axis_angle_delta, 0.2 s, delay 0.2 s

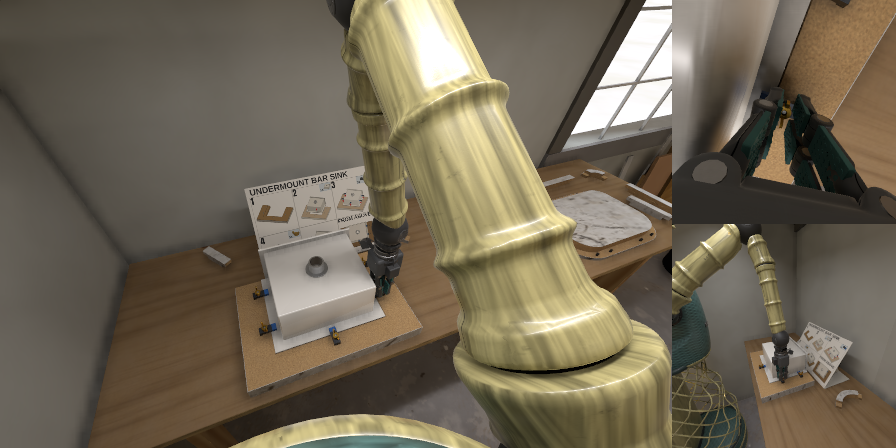R 571 -315 920, 0 0 -100, 10 -99 0, 14. Base. Head -19 41. Camera 130 -28 1609, 71 -24 -66, -32 -95 0

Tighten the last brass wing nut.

position: -0.1 0.0 0.5; rotation: 0.15 -0.25 0.96 0.3; gripper: 1.7
base: 0.0 0.0 0.0
